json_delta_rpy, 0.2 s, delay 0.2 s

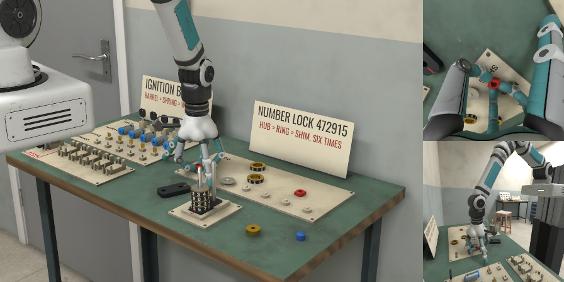R 590 204 2, 0 0 -100, 100 -6 0, 18, tips 0 -17 132, 105 -34 136, 10 14 132, -10 14 132, -104 -34 137. Base. Camera -225 -894 593, 58 74 -35, 78 -62 -1

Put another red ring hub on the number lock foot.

{"arm": {"position": {"x": -0.4, "y": 0.2, "z": 14.5}, "grip": 0.02, "index": {"index_x": 0.1, "index_y": -0.1, "index_z": 0.4}, "little": {"little_x": 6.3, "little_y": 1.9, "little_z": 4.4}}}
